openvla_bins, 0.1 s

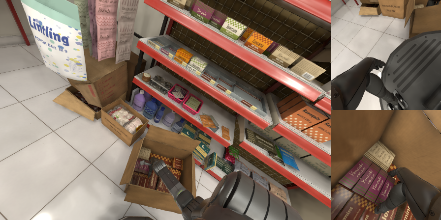R -113 426 874, -36 78 50, 4 -53 85, 95, tips 14 -9 124, 23 100 126, 6 102 125, -10 40 66, -21 39 59. L -312 622 353, 0 78 62, 51 53 -67, 96, tips 15 12 123, 21 -106 124, 4 -106 125, -13 -107 122, -28 -104 102. Base. Head -48 29. Camera 1050, 34 -63 -69

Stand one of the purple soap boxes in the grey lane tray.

128 128 128 128 128 128 200 128 139 126 128 123 128 128 123 128 128 128 128 128 128 128 128 128 128 128 128 128 255 128 128 128 128 128 128 128 128 128 128 128 128 128 128 128 128 128 128 128 128
